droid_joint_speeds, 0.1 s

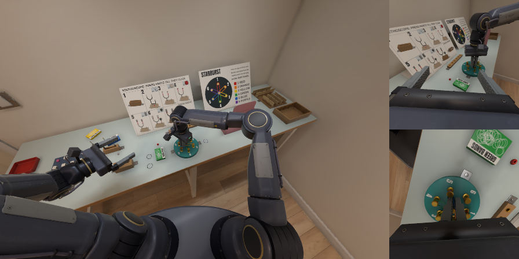R joints -3 70 54 78 112 -81 -72, 487 66 50, 0 0 -100, 62 78 0, 6. L joints 58 3 2 131 73 71 25, 367 301 204, 77 -59 -24, -63 -77 -12, 110. Torso joints 511. Base. Camera 51 1 672, 66 -1 -75, -1 -100 0

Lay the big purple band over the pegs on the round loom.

[-0.03, -0.09, 0.06, -0.04, 0.08, -0.10, -0.03, 0.93, 0.00, 0.00, 0.00, 0.00, 0.00, 0.00, 0.00, 0.00, 0.000, 0.000, 0.000, 0.00]
